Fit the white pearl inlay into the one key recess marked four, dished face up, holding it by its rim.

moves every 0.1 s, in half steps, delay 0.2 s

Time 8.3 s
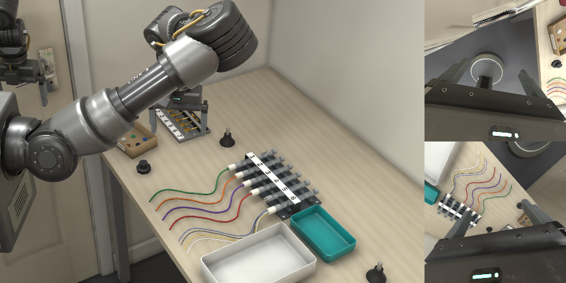C539 R486721533500600500400500507110e508626481 L376736582500600500600500493110e320658563

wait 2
R502500499
R507502496501500502500
R512504495503500505500
R515506491504500507500
R518510488504498509500e519522468
R519514488506498510500
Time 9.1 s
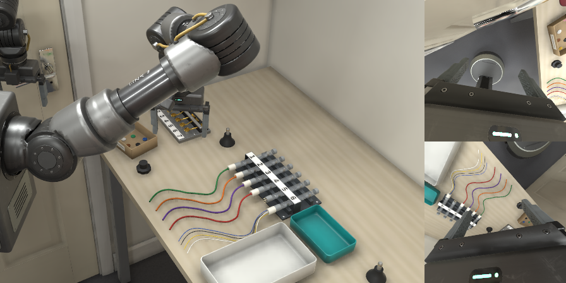C539 R487722533498600501400498507110e510628479 L376736582500600500600500493110e320658563

R518520488505496512500
R516526486507494514500
R512532486508492517500e530556456
R507538489510492519500
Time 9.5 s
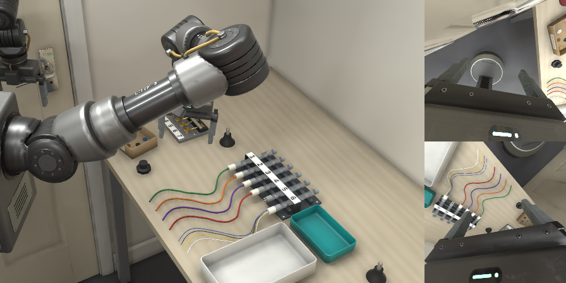C539 R491725530491599505401491505110e515634472 L376736582500600500600500493110e320658563

R498544491509488521500
R486552497511484521500e528590470 L498500500
R475558502512478524500e526600478
R460562510514474524500e523608489
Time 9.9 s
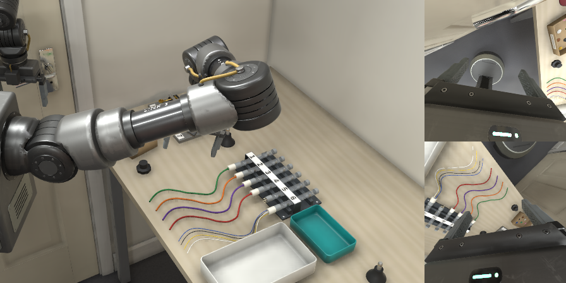C539 R492732528477597510403477498110e521647463 L376736582500600500600500493110e320658563

R446562517516470525500e515608506
R429562525518466525500e508612525
R415560534520460526500e504610540
R401554541523454522500e494604556
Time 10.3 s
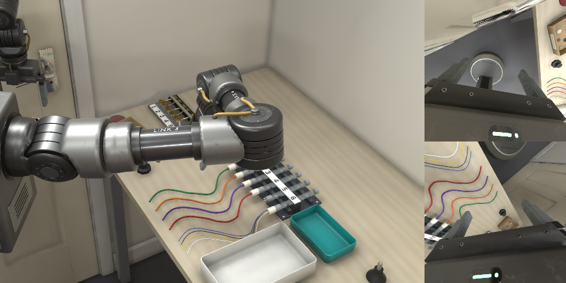C539 R485745530459590514410462478110e525669461 L376736582500600500600500493110e320658563

R389546546524450521500e484598577
R380536548526446519500e476586593
R374526548529442516500e467572603
R373518546530438512500e460550616
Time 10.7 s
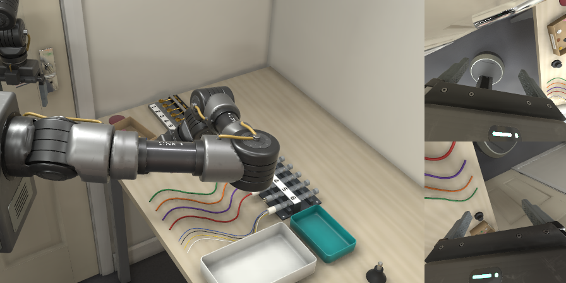C539 R465756538440579510430454445110e524691472 L376736582500600500600500493110e320658563

R373510544531434508500e449536625
R377504538532432504500e442516630
R386498533533432500500e436494628
R401498530532434496500e433472623
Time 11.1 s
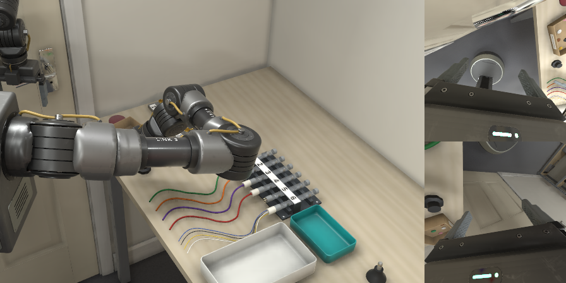C539 R439760548431572497466464413110e516703496 L376736582500600500600500493110e320658563

R424500530530438487500e429458616
R455506532527448476500e431444600
R488512540525458465500e432432588
R520514551526470457500e438424573
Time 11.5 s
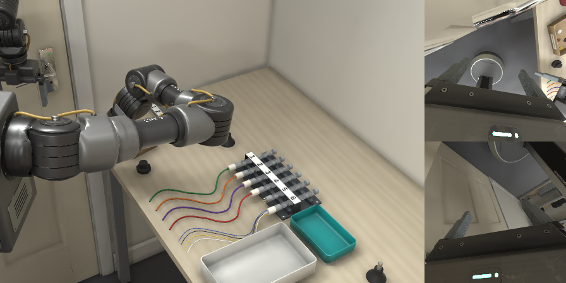C539 R419761554439577482511486402110e503699521 L376736582500600500600500493110e320658563

R540510560527476451500e439416561
R550502569529478452500e441416553
R550494579531474452500e432418549
R542488585534470455500e429426542
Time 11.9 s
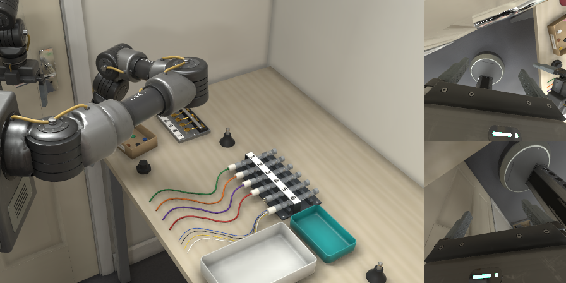C539 R421763564467593485533497406110e489684537 L376736582500600500600500493110e320658563

R533484587534466457500e427432537
R527480587533464461500e430440530
R522472584530464464500e434448524
R518470573525468467500e440454518
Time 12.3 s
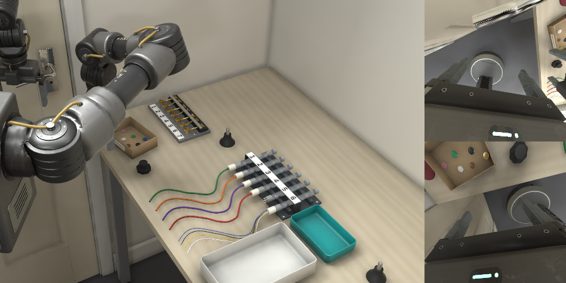C539 R430761581499600504552504415110e476668546 L376736582500600500600500493110e320658563

R517470564522474471500e445458513
R513470553519480476500e459468508
R511472544515484481500e467478506
R509478531510488486500e479484503
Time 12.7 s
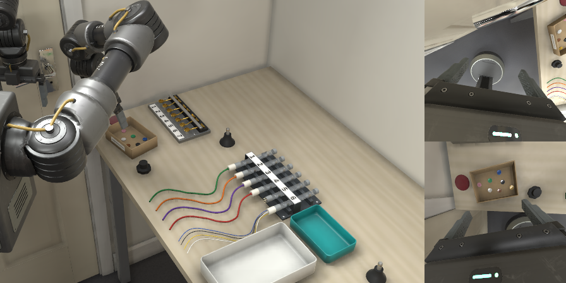C539 R435755597520595524571503430110e463658550 L376736582500600500600500493110e320658563

R506488518506492491500e485490502
R502494507
hold
hold
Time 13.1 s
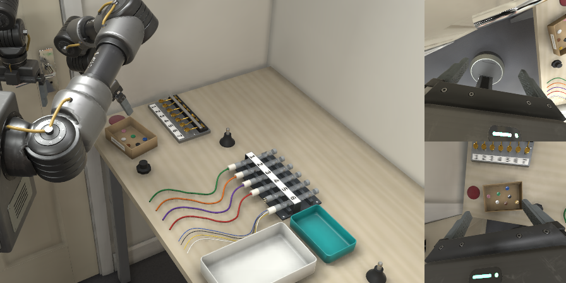C539 R437751604527590533577500437110e458654551 L376736582500600500600500493110e320658563

hold
R500508500500500500465
R500520500500500500460e503524505
R500540500500500500460
R500554500500500500460
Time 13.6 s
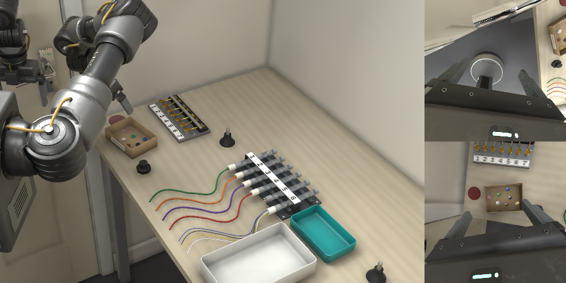C539 R436751604527590534578500437110e458654551 L376736582500600500600500493110e320658563

R500558500500500500460e499552510
R498556500500500500460e502558509
R499544498500500500460e500546506
R500530498502500500471
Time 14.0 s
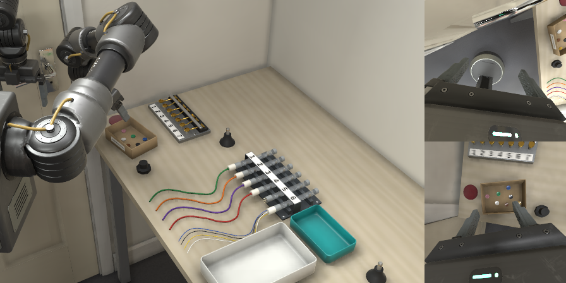C539 R436761604527590534578500437066e458663552 L376736582500600500600500493110e320658563

R500516500
R500508500
hold
hold
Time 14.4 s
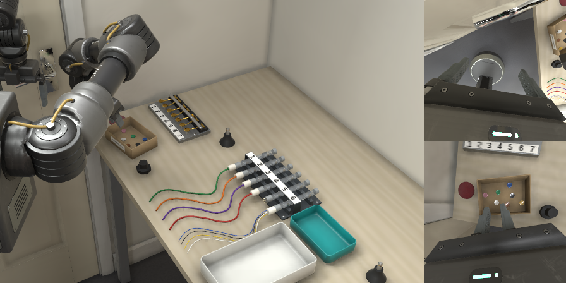C539 R436768604527590534578500437022e458670553 L376736582500600500600500493110e320658563

hold
R503508503
R505518505
R510536511
R513546516
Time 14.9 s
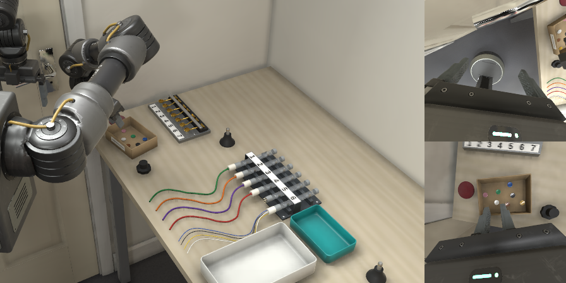C539 R436769604527590534578501437022e458670553 L376736582500600500600500493110e320658563

R514552518e498548501 Le500498500
R512550518e500556498
R509544513500500500500
R507536506
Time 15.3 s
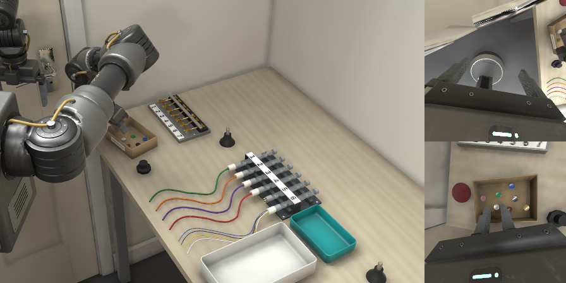C539 R439777607527590534578500437022e458678554 L376736582500600500600500493110e320658563

R503526503
R500520500
R500510502
R500510500
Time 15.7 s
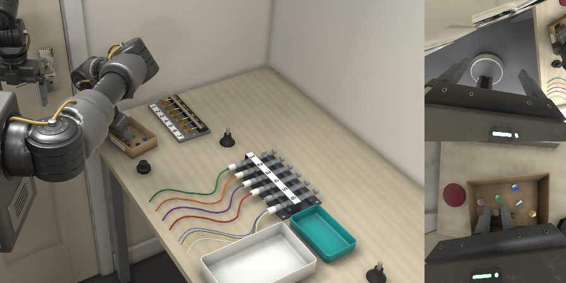C539 R440785609527590534578500437022e457685553 L376736582500600500600500493110e320658563

hold
hold
R500504500
R500500500
R500498500
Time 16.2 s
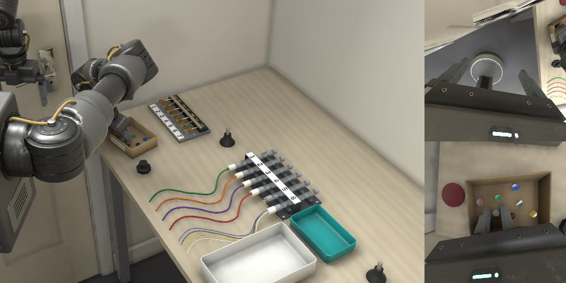C539 R440786609528590534578500437022e457686553 L376736582500600500600500493110e320658563

hold
hold
R500498500500500500496
hold
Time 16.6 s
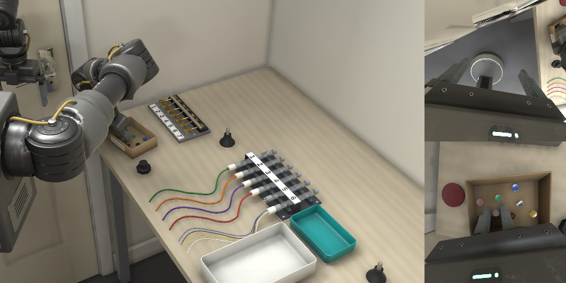C539 R440786609527590534578500437022e458685553 L376736582500600500600500493110e320658563

R500500500500500500496
hold
R500500500500500500496
hold
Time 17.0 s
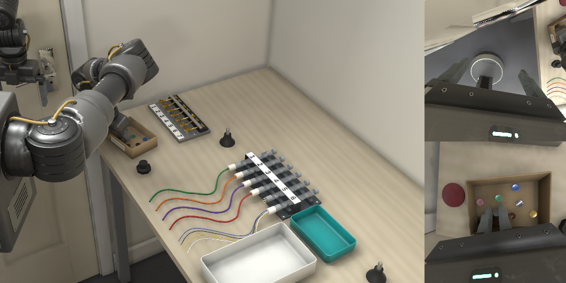C539 R440786609527590534578500437015e458685553 L376736582500600500600500493110e320658563

R500500500500500500496
hold
R500500500500500500505
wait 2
R500492500
R500482500
R500464500
R502450500
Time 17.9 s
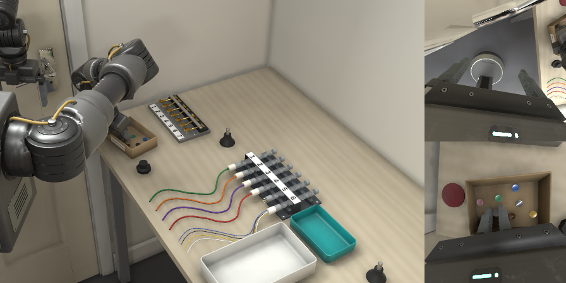C539 R441785609527590534578500437014e458685553 L376736582500600500600500493110e320658563

R514438510
R530440520
R549460533
R563484543
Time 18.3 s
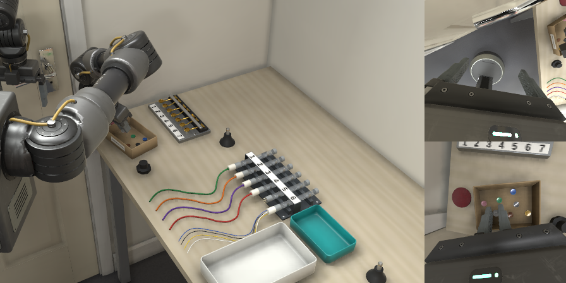C539 R442776610527590534578500437014e460679553 L376736582500600500600500493110e320658563

R572498549
R571500551
R571498551
R572498549
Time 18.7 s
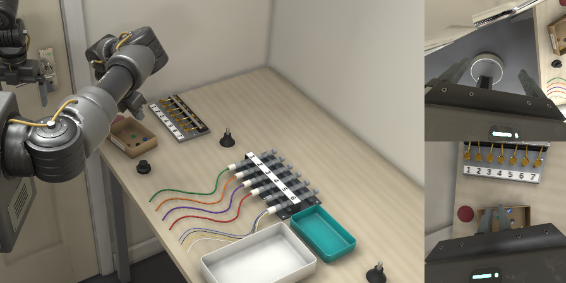C539 R453771618527590533578500437014e464677552 L376736582500600500600500493110e320658563

R570500549
R566502548e480540505
R557508542e471548507
R548516531
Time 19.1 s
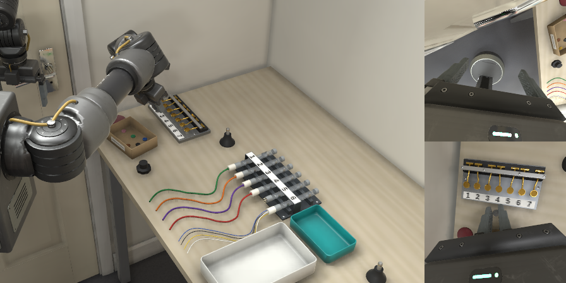C539 R468771628527590533578500437014e463680552 L376736582500600500600500493110e320658563

R530524520
R514528512
R503526503
R500518502
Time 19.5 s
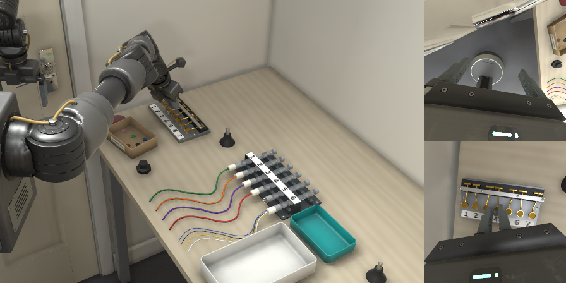C539 R478773635527590534578500437014e456690553 L376736582500600500600500493110e320658563

R502512500
R500508500
hold
hold
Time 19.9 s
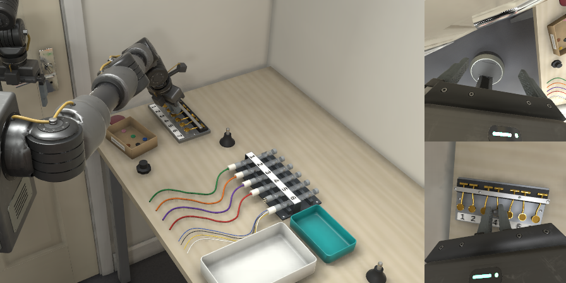C539 R479778636527590534578500437014e451696554 L376736582500600500600500493110e320658563

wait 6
R498500500
R498502500
R498504500
R498506500
R498506500
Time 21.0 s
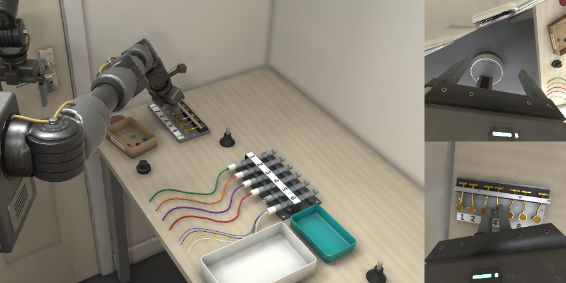C539 R479778636527590534578500437014e450696554 L376736582500600500600500493110e320658563

hold
R500502500
R500502500
hold
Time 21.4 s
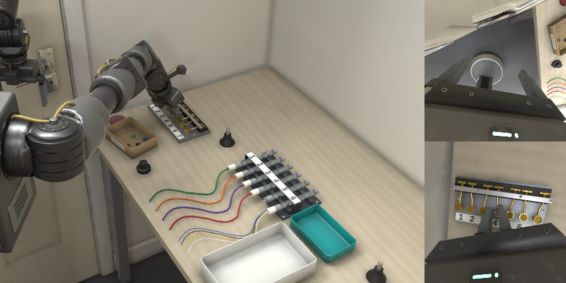C539 R479779636528590534578500437014e449697554 L376736582500600500600500493110e320658563

hold
R500502500500500500510
R500498500500500500506
R500488500e506492500
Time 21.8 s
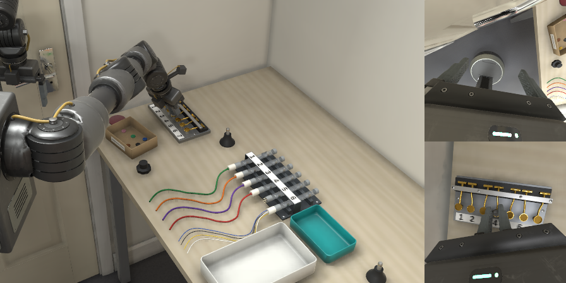C539 R479779636528590534578500437014e449698554 L376736582500600500600500493110e320658563

R499472498500500500505e525474500
R493448488e568446493
R486422482500500500519e589428484
R481412477e582430480
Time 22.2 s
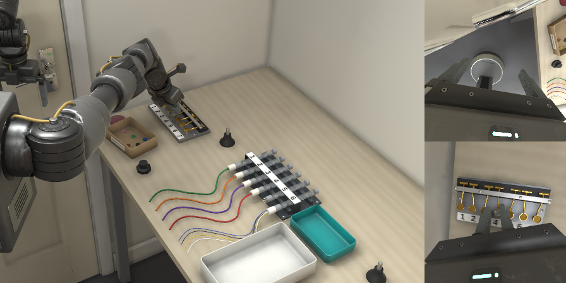C539 R478777636528590534578500437021e451696554 L376736582500600500600500493110e320658563

R480424474500500500510e556438483
R483448479e534460488
R489472487e516478494
hold
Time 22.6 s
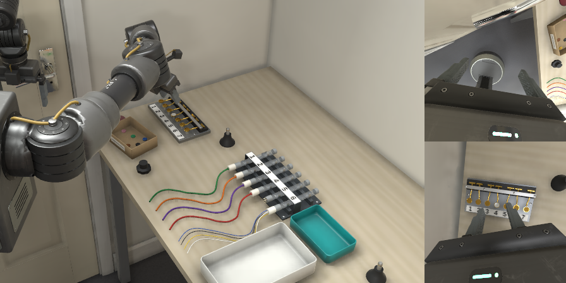C539 R475762631528590535578500437050e467682550 L376736582500600500600500493110e320658563

R500498498
hold
hold
hold
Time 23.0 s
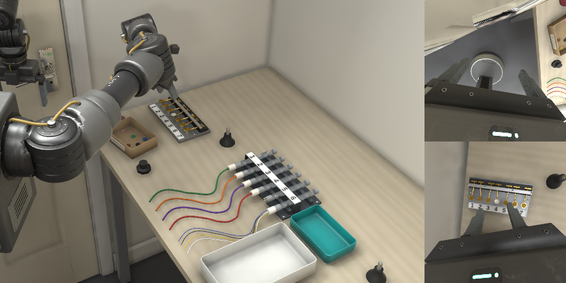C539 R474758630528590534578500437050e469679549 L376736582500600500600500493110e320658563

hold
hold
hold
hold
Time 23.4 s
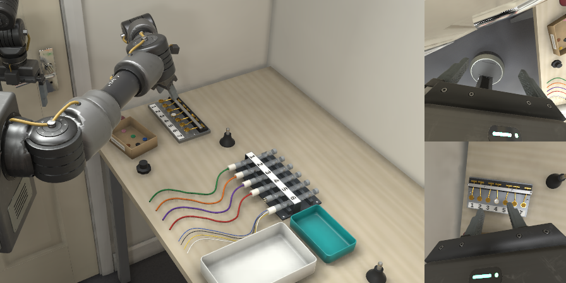C539 R474758630528590534578500437050e469679549 L376736582500600500600500493110e320658563

hold
hold
hold
hold
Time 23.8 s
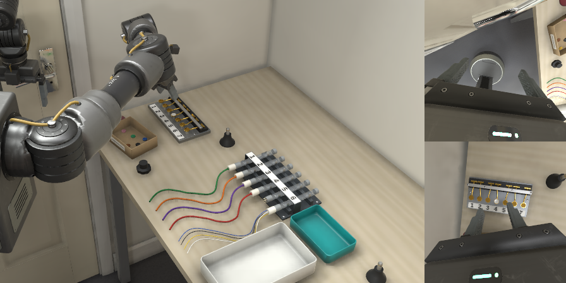C539 R474758630528590534578500437050e469679549 L376736582500600500600500493110e320658563

hold
hold
hold
hold
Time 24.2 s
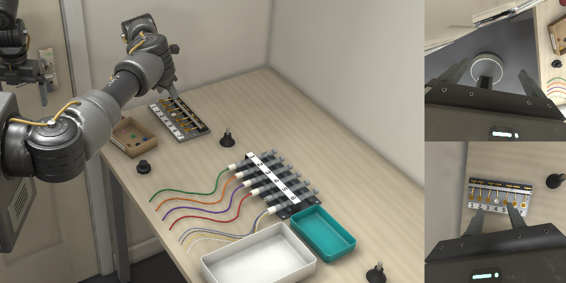C539 R474758630528590534578500437050e469679549 L376736582500600500600500493110e320658563

done
